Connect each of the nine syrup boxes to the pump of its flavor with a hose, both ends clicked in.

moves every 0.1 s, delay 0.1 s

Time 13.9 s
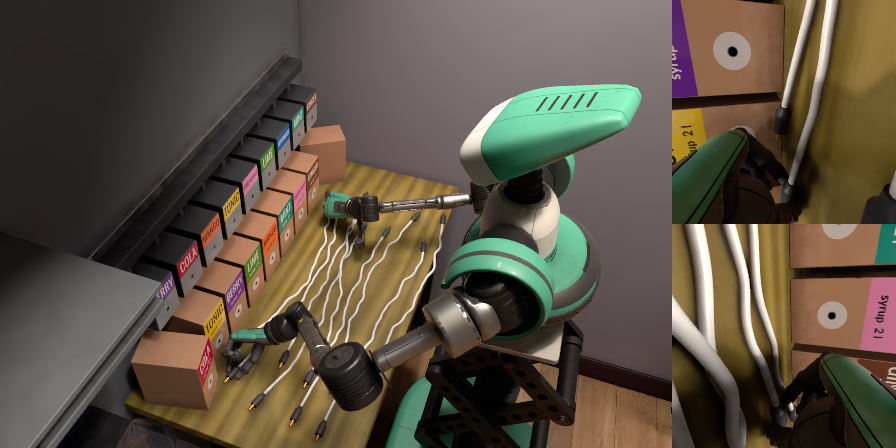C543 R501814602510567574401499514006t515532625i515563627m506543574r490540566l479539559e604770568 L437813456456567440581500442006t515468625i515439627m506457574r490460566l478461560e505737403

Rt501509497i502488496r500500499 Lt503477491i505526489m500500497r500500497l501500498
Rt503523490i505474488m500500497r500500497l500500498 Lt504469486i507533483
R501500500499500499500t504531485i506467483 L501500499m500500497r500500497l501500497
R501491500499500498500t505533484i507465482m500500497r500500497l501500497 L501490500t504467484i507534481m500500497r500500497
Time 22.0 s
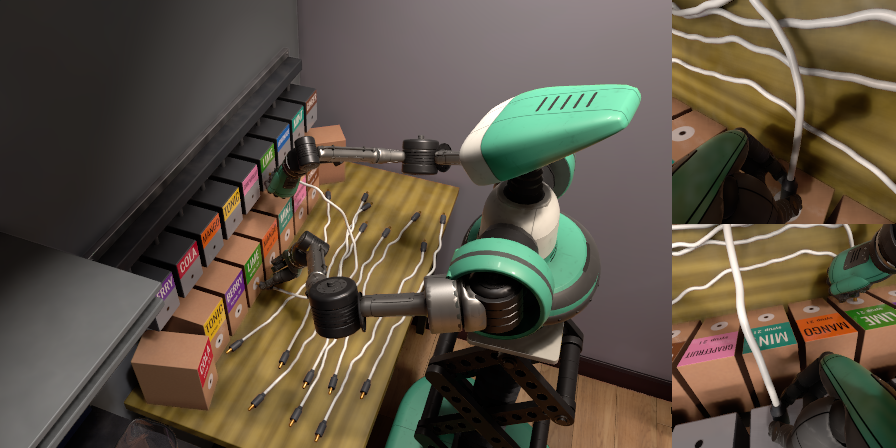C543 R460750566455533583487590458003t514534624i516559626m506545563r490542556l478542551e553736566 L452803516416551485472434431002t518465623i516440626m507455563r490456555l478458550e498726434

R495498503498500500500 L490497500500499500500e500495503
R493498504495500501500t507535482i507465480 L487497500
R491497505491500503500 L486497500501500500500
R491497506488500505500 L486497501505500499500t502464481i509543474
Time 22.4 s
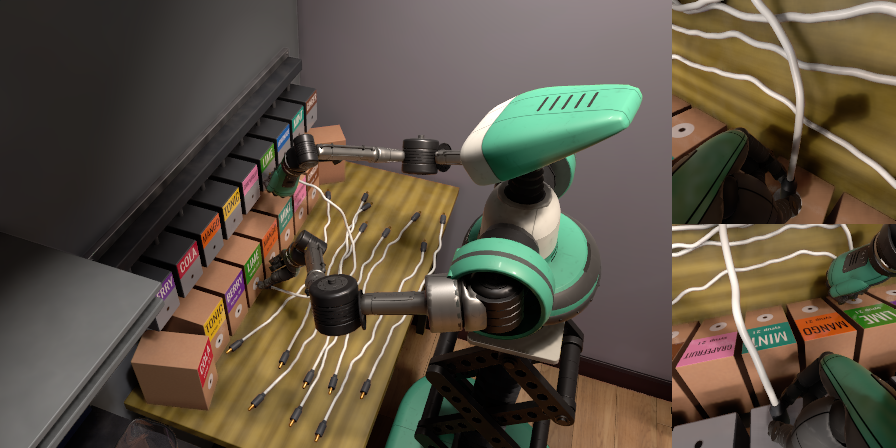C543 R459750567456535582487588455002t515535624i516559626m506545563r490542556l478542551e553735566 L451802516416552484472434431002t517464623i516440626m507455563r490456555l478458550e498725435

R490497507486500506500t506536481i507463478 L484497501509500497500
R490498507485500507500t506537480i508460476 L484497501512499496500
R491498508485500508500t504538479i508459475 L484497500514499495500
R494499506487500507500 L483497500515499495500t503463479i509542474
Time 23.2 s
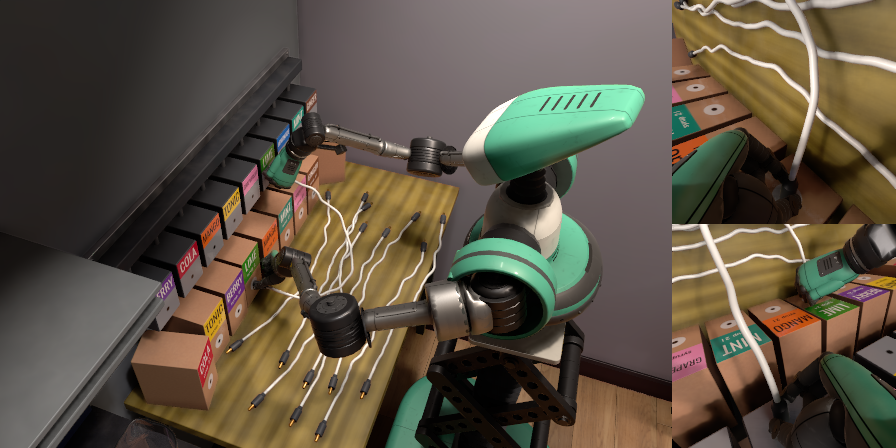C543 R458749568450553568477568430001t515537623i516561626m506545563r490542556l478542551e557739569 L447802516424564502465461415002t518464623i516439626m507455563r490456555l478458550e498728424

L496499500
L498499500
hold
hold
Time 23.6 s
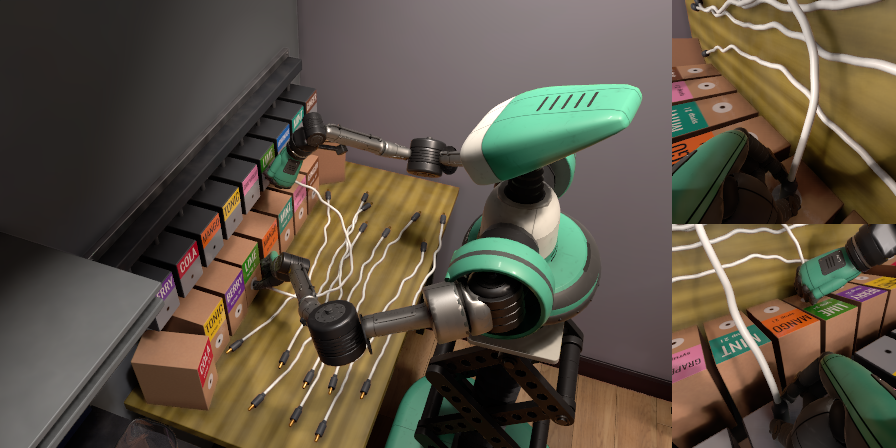C543 R458750568450554568477567429001t515537623i516561626m506545563r490542556l478542551e558739570 L447802516424565506465466413002t517464623i516439626m507455563r490456555l478458550e498729421

hold
R498500500t506534483i507461478 L498499501t504466484i508539479
R499500499t503516494i503481493 L499499501t501484494i503519493
Rt500499500i500501500 L500500501t500500499i500499500
R500500499 L500499500t500500499
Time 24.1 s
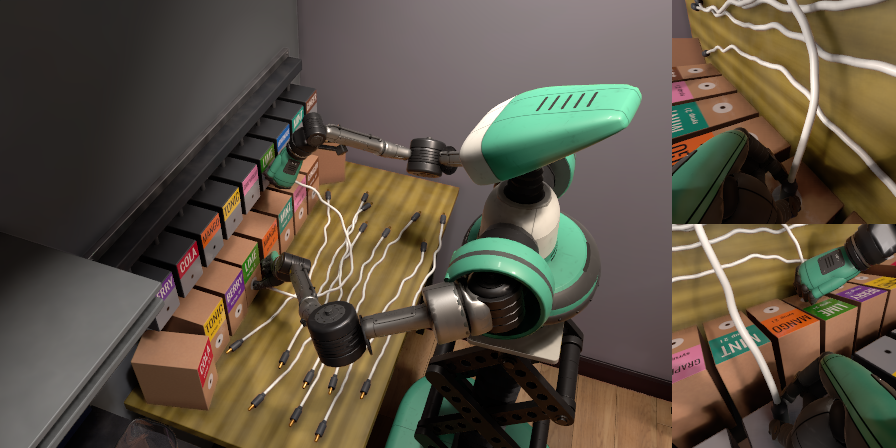C543 R458750567449554568477567429003t515535623i517561626m506545563r490542556l478542551e558739570 L448802516424565506465466413003t516466624i516440626m507455563r490456555l478458550e499729421

R499497496t500499500i499502500 L501495501t500501500i500498500
R499494494i499502500 L502492502t500501500i499498500
R499494495t500498499i500503499 L502493502t500502500i499497500
Rt500492500i500505500m500499505r500500503l500499504 L501497500t500506500i500495499m500501505r500502504l500502503
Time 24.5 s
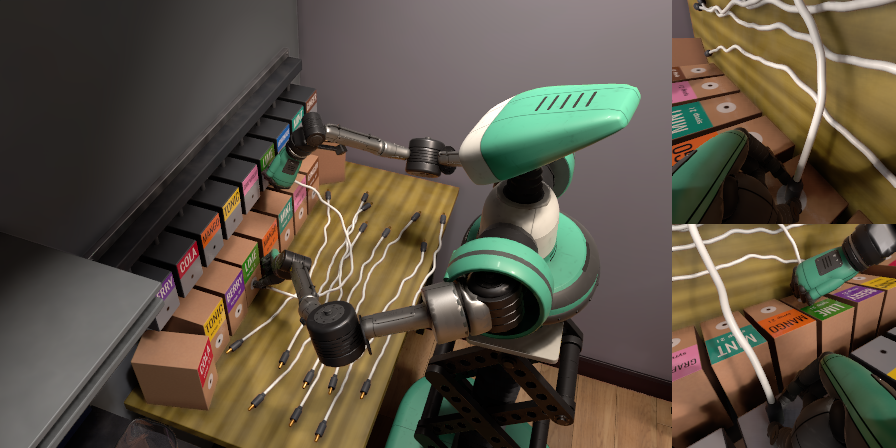C543 R458748566449554568477567429007t515533624i516564626m506545563r490542556l478542551e558739569 L448800517424565506465467412007t516468623i515436626m507455563r490456555l478458550e498729420

Rt500493501i499504500m500499506r500499504l500499503 Lt499506501m500501504r500501503l501503504
Rt500495501m500500506r500498507l501498506 Lm500501508r500501505l500501504
Rm500500506r500499504l500499503 Lr500501503l500501502
Rm500500505r500500503l500500503 Lm499500506r500503504l500500502
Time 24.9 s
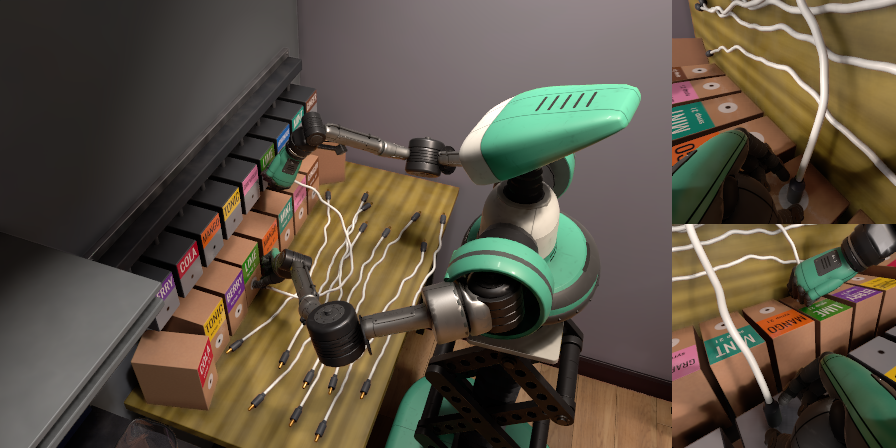C543 R458748566449554567477567429016t515526624i515569626m506544569r490541562l479540556e557739569 L448800517424565506465467412015t515474624i516432625m507457570r490458560l478460555e498728420

R501498498m500499503r500500502l500500502 L501498500m499500502r500502504
R503493493m500500502 L505492500m500500502l501500502
R505486487r500500502 L509485501r500500502
R507475484498502501500r500500502l501500501 L510477498501499500500r500500502l500500502
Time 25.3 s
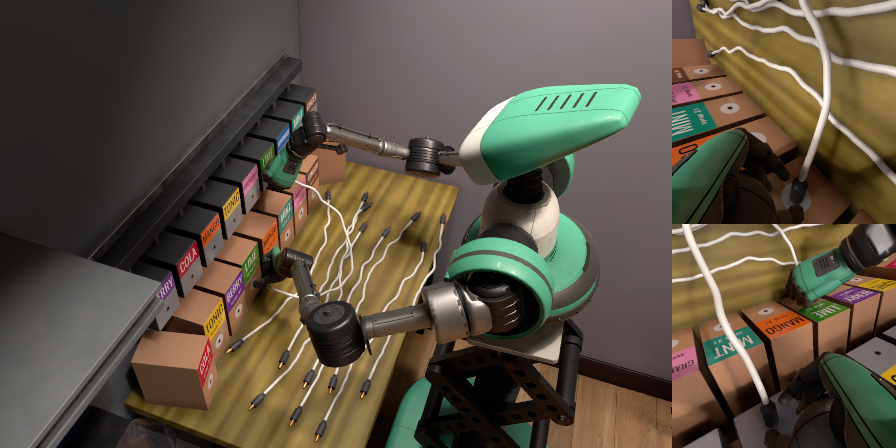C543 R458747564449554567477567429016t515525624i515569626m507543573r490541564l478539559e557738569 L449798517424565505465467412015t515474624i516431625m506457573r490460564l478460557e498728420

R509467485496505502500 L509472493502498500500l500500502e498486486
R510463493494508503500 L502471486503496499500r500499501
R510464503493511504500t500498500i500502499 L496475480504494499500t499504500i499496500
R510470515491514505500t500492500i500508499 L490482475504493498500t499510500i499491500l501500501
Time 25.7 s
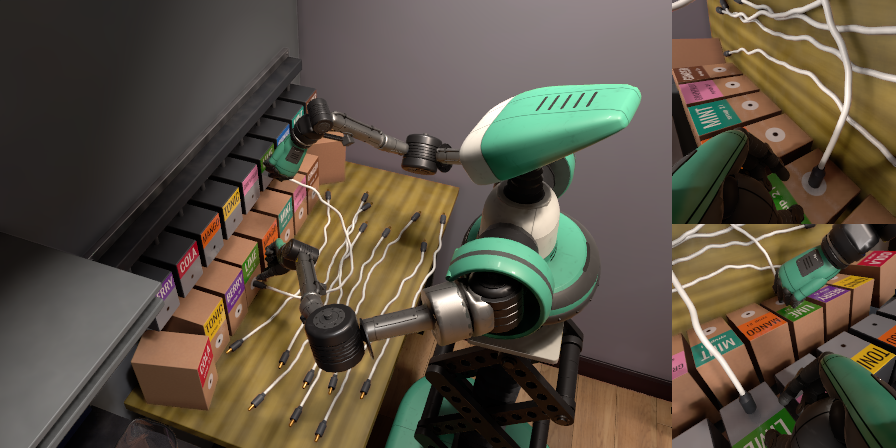C543 R462734560453556568469561428016t515525624i515569626m507543574r490541566l479539559e555735568 L452788513424565505468470410015t515475624i516431625m507457574r490460566l478461559e498723414

R510477524491516507500t500487500i500513500 L488490472505492498500t500515500i500486500
R512488530491517507500t501484500i500515500 L487499472505491499500t500517500i500484500
R514499533492517507500t500489500 L489509472505491499500t500513500i500487500
R517511535493517507500t500494500i500505500 L491517474504490500500
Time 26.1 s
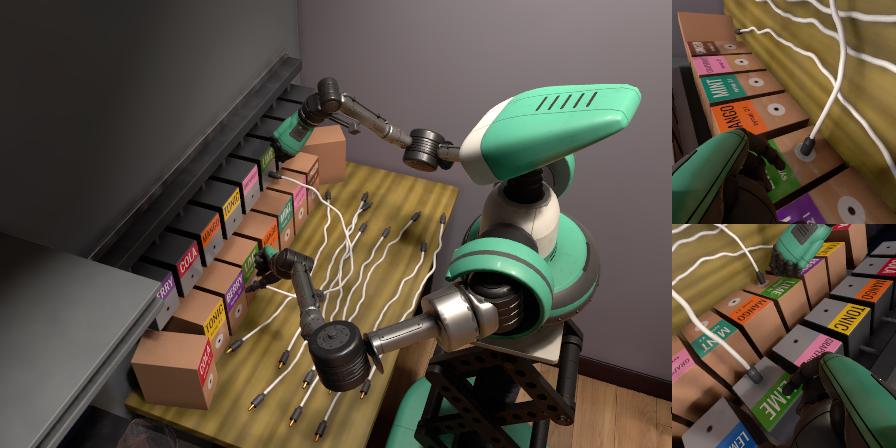C543 R467726570463561570448548430038t515510624i515584625m507543574r490541566l479539559e556734571 L447785502425566500478476405041t515492625i515414625m507457574r490460566l479461560e500722404

R518521536494517507500 L493522474504488500500
R518529534495518507500 L495524476504486500500
R518535532495518507500 L496523478504485500500
R519540529496518507500 L498521481504484501500
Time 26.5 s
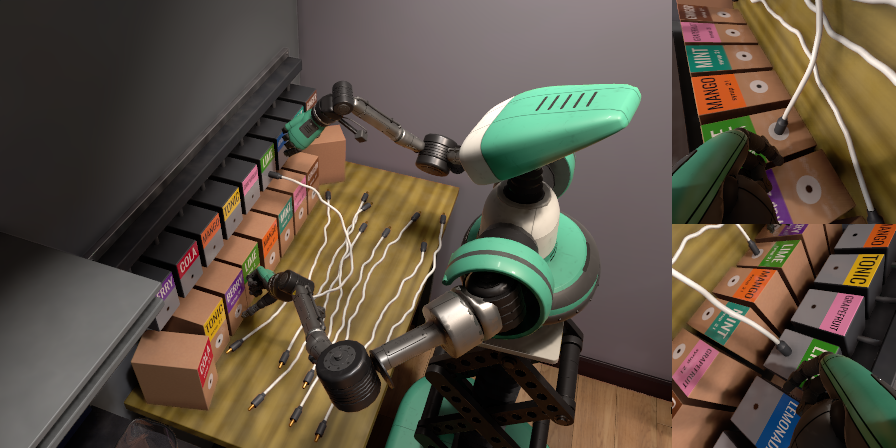C543 R475735584474564572428536441043t515507624i515587625m507543574r490541566l479539559e566742576 L444794491426567492495482402049t515497624i515410625m507457574r490460566l479461560e504729398

R519543527496518507500 L499518482504482501500
R518545525497517507500 L500513484504481501500
R517545524497515507500 L500509486503481501500e504512501
R517545523498514507500 L500505487503481502500e503509503
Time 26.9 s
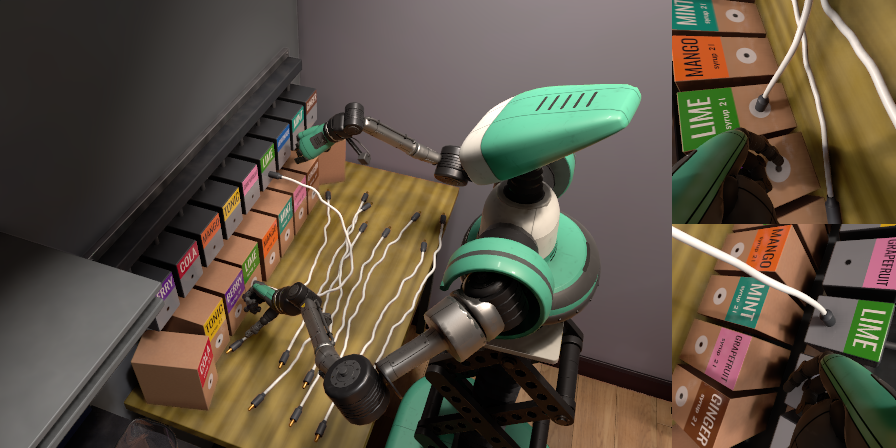C543 R482753595485566574412526459043t515507624i515587625m507543574r490541566l479539559e580752578 L444800484430567477520488403049t515497624i515410625m507457574r490460566l479461560e507736396

R517544522498513507500 L500502488503481502500
R517543523498513507500 L500499488503481502500
R518543523499512507500 L501498488503481502500
R519543525499511507500 L500495488503481502500
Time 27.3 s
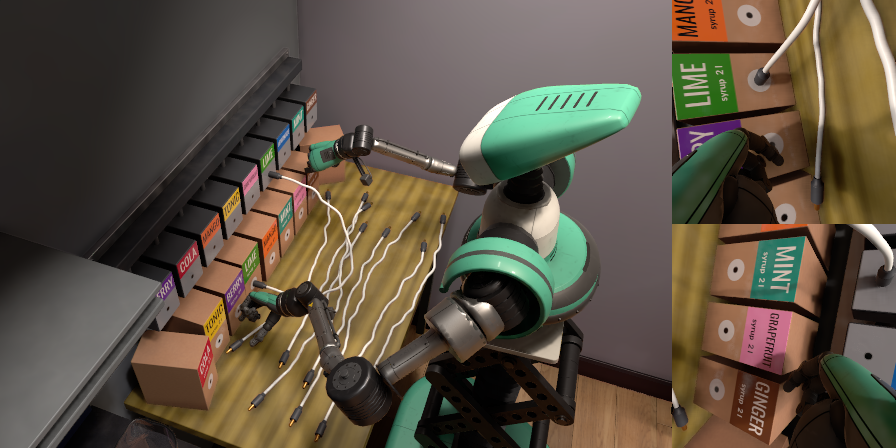C543 R489771604492567573404515475043t515507624i515586625m507543574r490541566l479539559e593760577 L444801478436567462545493411049t515497624i515410625m507457574r490460566l479461560e509740397

R520544527499510507500e529515490 L499494488503481502500
R520543528500510507500 L499492488502482502500
R520540526500510507500 L499492488502484502500
R517532521500508506500 L499492490501488502500
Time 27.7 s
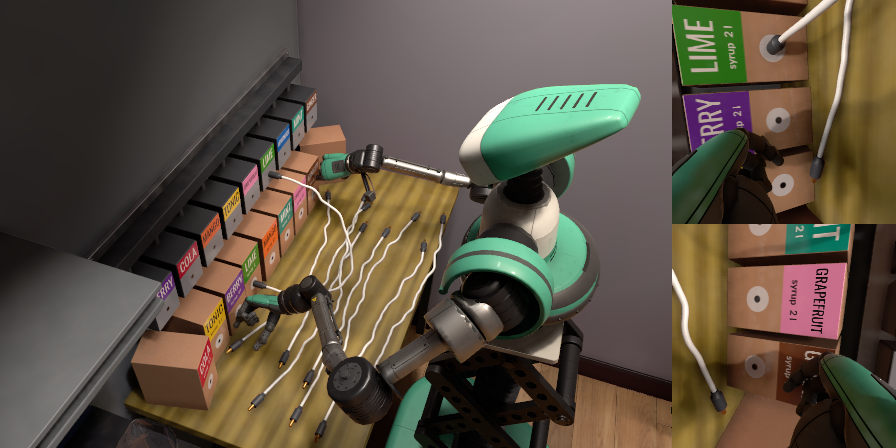C543 R497789615496567574401505489043t515507624i515587625m507543574r490541566l479539559e604765574 L444799472446567450566498425049t515497624i515410625m507457574r490460566l479461560e509743399

R513524516501506504500 L499494493501492502500
R507513509501504502500 L500496496500496501500
R503505504
hold
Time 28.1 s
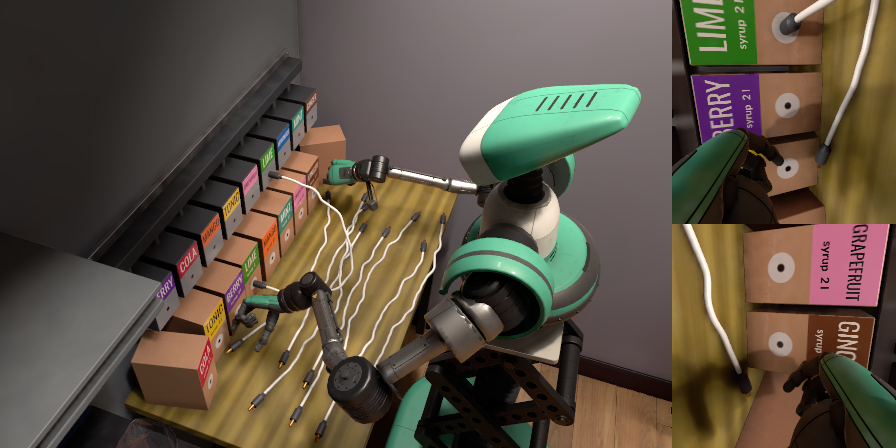C543 R502797621498567574400500497043t515507624i515587625m507543574r490541566l479539559e610768571 L444797470450567445573500432049t515497624i515410625m507457574r490460566l479461560e509744400

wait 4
R499499500
hold
hold
hold
R497507501500500499500 L497507501499500499500
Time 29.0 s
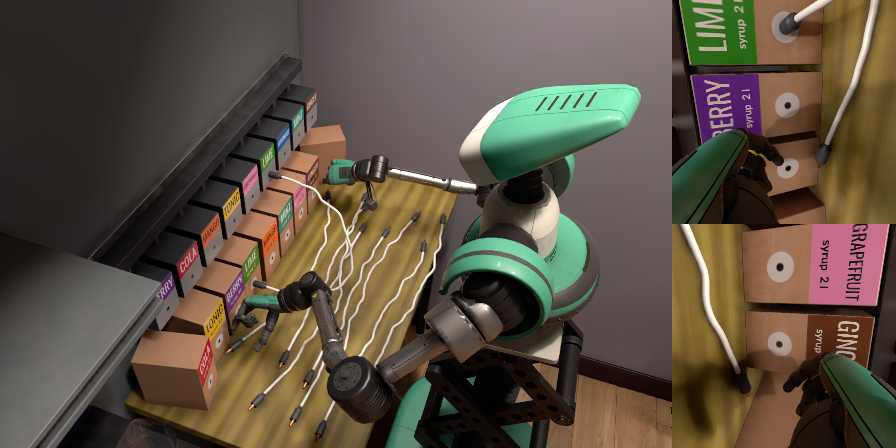C543 R502797621498567574400500497043t515507624i515587625m507543574r490541566l479539559e609768571 L444797470450567445573500432049t515497624i515410625m507457574r490460566l479461560e509744400

R493515503500500497500 L493516503498500498500
R489524505500500496500 L490525505498500497500e498505515
R489528505500500496500 L490528505498500497500e498506516
R492527503 L493527503e500507513
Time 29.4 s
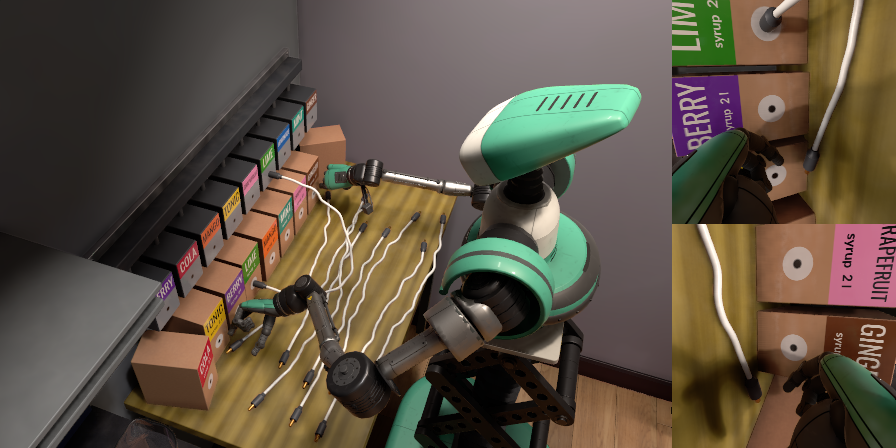C543 R499804622501567574400504497043t515507624i515587625m507543574r490541566l479539559e605768570 L441804471452567443574496432049t515497624i515410625m507457574r490460566l479461560e509745404

R497522501500500499500t500503500i500498500 L497523501499501499500t500498500i500503500
R498513500 L499513500t501493500i501508500r500500499
R498506500500500499500t500503500i500498500 L499506500t501484500i501517500m500500497r500500497l500500498
Rt500504500i500496500 L499501501500500500500t502471496i502529496
